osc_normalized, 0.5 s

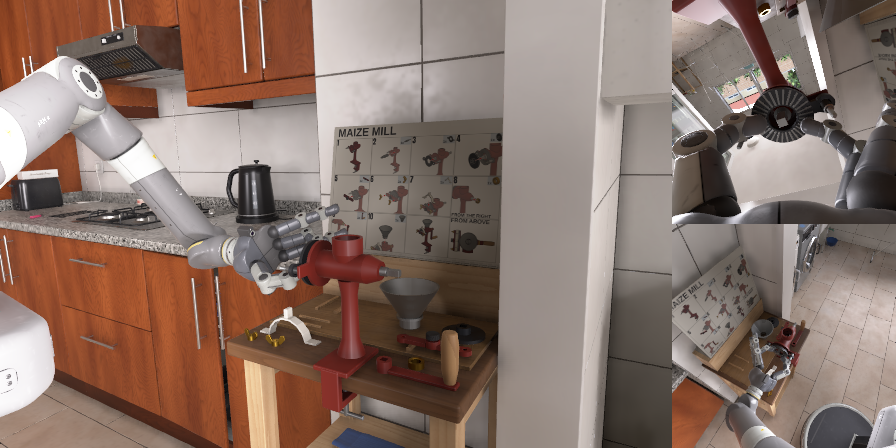R 607 -29 171, 14 -99 0, 89 13 43, 41, tips 0 -33 158, 30 125 157, 0 31 160, -30 125 157. Base. Camera 10 -628 389, 73 66 -18, 66 -75 -4

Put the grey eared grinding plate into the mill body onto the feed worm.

[0.007, -0.070, -0.002, 0.000, 0.000, 0.000, 0.45, 0.000, 0.000, 0.000, 0.000, 0.000, 0.000, 0.000, 0.000, 0.000, 0.000, 0.000, 0.000, 0.000, 0.000, 0.000]
